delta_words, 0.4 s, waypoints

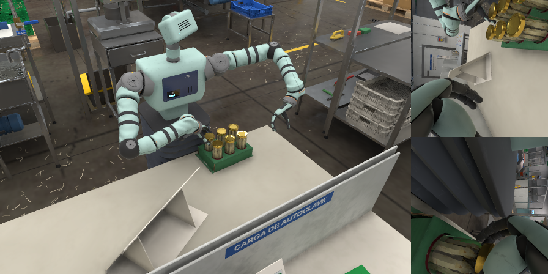R 17 968 1241, 58 81 -7, 8 4 100, 60, tips 13 2 104, 18 74 105, 3 74 105. L 358 856 1181, 13 82 -56, 93 10 35, 65, tips 13 -1 105, 18 -78 105, 3 -78 105. Base. Camera 1088, 0 61 79, 100 0 0

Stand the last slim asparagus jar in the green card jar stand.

R up 8 open 11t500494500i500508500m500510500 L right 0 tipaway 0 open 1t500501500i500500500m500499500 B500500500
